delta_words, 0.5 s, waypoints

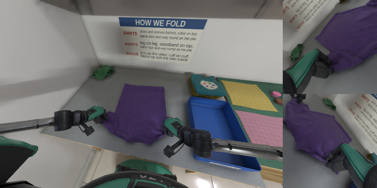R 126 513 176, -1 100 4, -38 -4 93, 2, tips 15 37 125, 21 54 126, 4 54 125, -12 48 122, -28 50 109. L -229 513 244, 1 100 3, -47 3 -88, 1, tips 15 -35 125, 21 -53 125, 4 -49 125, -13 -47 122, -28 -50 110. Base. Head 9 43. Camera 529, -1 76 65, 100 2 0

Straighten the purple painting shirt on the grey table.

R right 2 down 4 near 1 tipaway 0 close 2t502523492i498485495m500493498r500500500l500500500 L down 5 tipaway 0 close 1t500489499i500499500m500499500r500500500l500500500 B500500500 E499500
